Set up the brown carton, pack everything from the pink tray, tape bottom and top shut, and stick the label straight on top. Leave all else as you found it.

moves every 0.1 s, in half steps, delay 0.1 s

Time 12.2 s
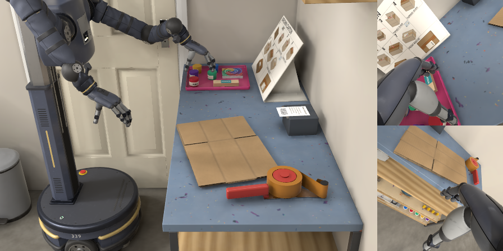C529 R424686601500600500600500492096t515488623i521606624m504606625r487607622l472604602e358574619 L504691723500600500400500508096t515512623i521394624m504394625r487393622l472396602e447671794

hold
R500494500 L500494500
R500480500e500482500 L500480500e500482500
R501468502e498468497 L500466500e500466500
R498466501e497466495 L500464500e498462501
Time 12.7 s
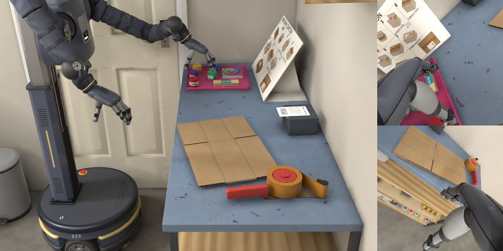C529 R424683601500600500600500492096t515488623i521606624m504606625r487607622l472604602e359572620 L505688723500600500400500508096t515512623i521394624m504394625r487393622l472396602e447670794

R498476501e498478497 L498478501e498476501
Re499490498
hold
hold
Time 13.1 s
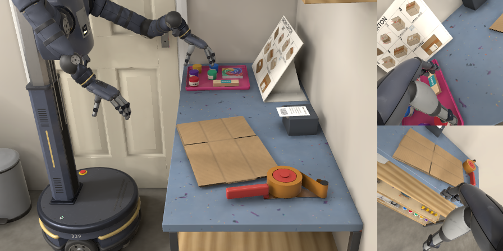C529 R424679601500600500600500492096t515488623i521606624m504606625r487607622l472604602e358567619 L504684723500600500400500508096t515512623i521394624m504394625r487393622l472396602e446664794

hold
hold
R498500501 B498500497
B491500486
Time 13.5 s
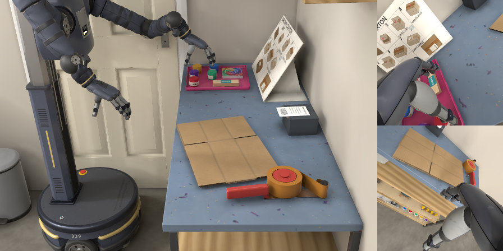C529 R424679601500600500600500491096t515488623i521606624m504606625r487607622l472604602e358567619 L504684723500600500400500509096t515512623i521394624m504394625r487393622l472396602e446664794

B479501469
R492498498 L494494497 B468501452
L487492494 B460502441
R487496499 B457503435
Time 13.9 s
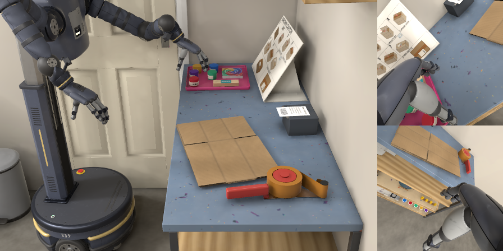C529 R400680596499600500598501481096t515488623i521606624m504606625r487607622l472604602e341567620 L493684709499600500402499519096t515512623i521394624m504394625r487393622l472396602e443664787

B458503436
B463502446
B471501460
R508500503 L507502504 B482501475
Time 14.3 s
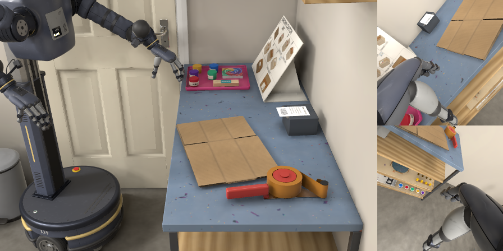C529 R356679592500600500593500464096t515488623i521606624m504606625r487607622l472604602e302566627 L467684687500600500407500536096t515512623i521394624m504394625r487393622l472396602e433664772

B495500489
R510502498 L507504501 B506500493
B515500487
B524500476
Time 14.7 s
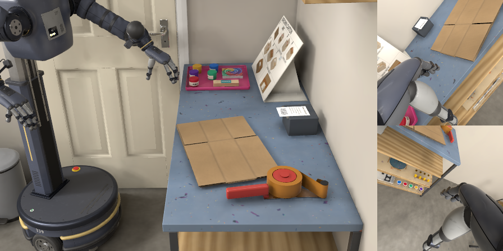C529 R350679592500600500592500460096t515488623i521606624m504606625r487607622l472604602e292567630 L465684682500600500408500540096t515512623i521394624m504394625r487393622l472396602e431664768

B532499466
R497502497 L500500494 B540499457
B547498451
B553497445
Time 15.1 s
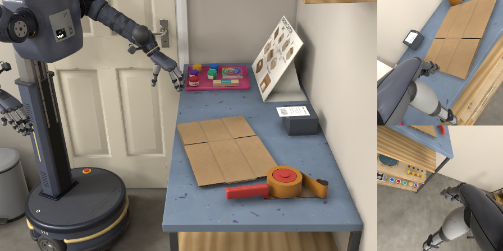C529 R346679582500600500586500449096t515488623i521606624m504606625r487607622l472604602e295567627 L472684657500600500414500551096t515512623i521394624m504394625r487393622l472396602e450664746

B559497440
L499500497 B563496437
R498500499 B567496433
B569496430
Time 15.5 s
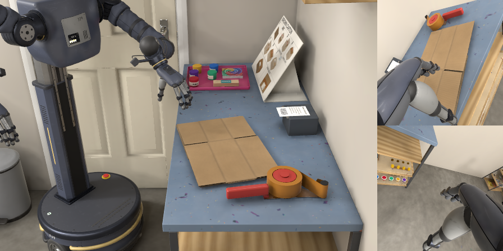C529 R339679568500600500575500434096t515488623i521606624m504606625r487607622l472604602e297567622 L476684618500600500425500566096t515512623i521394624m504394625r487393622l472396602e472664709

B571495429
B571495427
B571495430
B568496433
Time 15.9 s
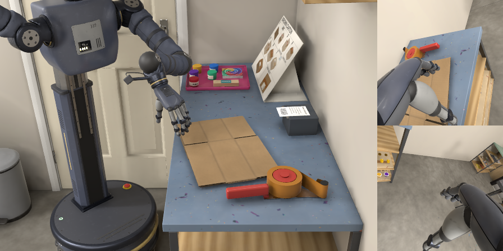C529 R328679554500600500559500419096t515488623i521606624m504606625r487607622l472604602e298566616 L473684573500600500441500581096t515512623i521394624m504394625r487393622l472396602e488664663

B565496435
B561496439
B557497443
B550497451
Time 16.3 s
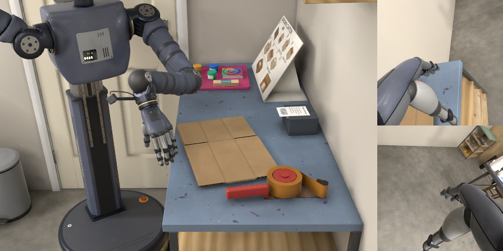C529 R316679544500600500543500410096t515488623i521606624m504606625r487607622l472604602e298566610 L462684535500600500457500590096t515512623i521394624m504394625r487393622l472396602e493664621

R500500500 B543498457
L500498504 B536498464
R500498504 B528499473
B520499481
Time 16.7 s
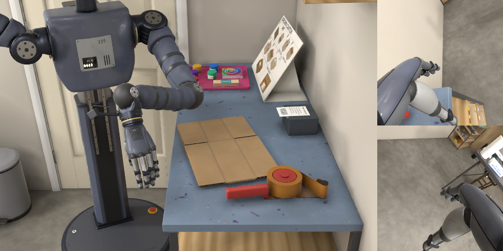C529 R307680539500600500532500405096t515488623i521606624m504606625r487607622l472604602e297567606 L451684513500600500468500595096t515512623i521394624m504394625r487393622l472396602e493664595

L503498506 B511499490
R502498502 B504499497
B500499506
R500498504 B499499513
